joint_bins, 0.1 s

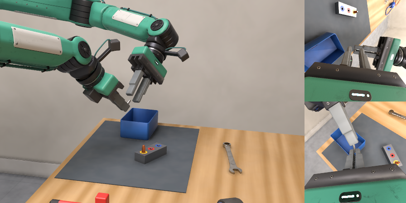R joints 86 22 -103 92 -118 34 32, 673 69 99, 42 57 -70, 80 -59 0, 5. L joints 78 31 -85 66 128 -72 -5, 695 98 122, -19 -71 -68, -42 -57 71, 21. Torso joints 615. Camera 989 -940 424, -22 93 -28, 97 24 3

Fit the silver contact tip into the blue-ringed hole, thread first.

128 128 128 128 128 128 128 0 127 128 128 129 127 129 128 38 128
